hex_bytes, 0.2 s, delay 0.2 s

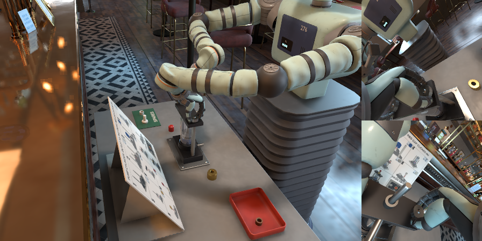R 16 539 932, 0 100 0, -100 0 6, 26, tips 13 19 104, 20 57 105, 6 57 105. L 55 539 814, 0 100 0, -78 0 -63, 24, tips 13 -20 104, 20 -57 106, 5 -57 105. Base. Camera 750, 1 56 83, 100 -1 0

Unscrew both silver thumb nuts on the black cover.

8048048068037FF45FE6F8008008007FB7DF7FC8047EF7FF8008037F9807804462E858008008008008008007F680F7F7800800800
